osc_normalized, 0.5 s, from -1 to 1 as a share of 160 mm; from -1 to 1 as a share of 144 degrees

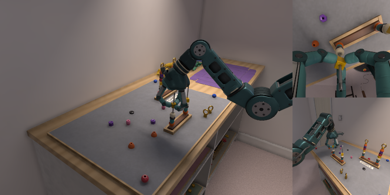R 559 -209 118, -1 -6 -100, -100 6 1, 18, tips 0 -17 136, 14 8 136, -16 9 136. Base. Camera 671 505 510, -1 -90 -44, -100 0 2

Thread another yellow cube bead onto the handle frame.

[0.001, -0.001, -0.110, 0.000, 0.000, 0.000, 0.97, 0.000, 0.000, 0.000, 0.000, 0.000, 0.000, 0.000, 0.000, 0.000, 0.000, 0.000, 0.000]
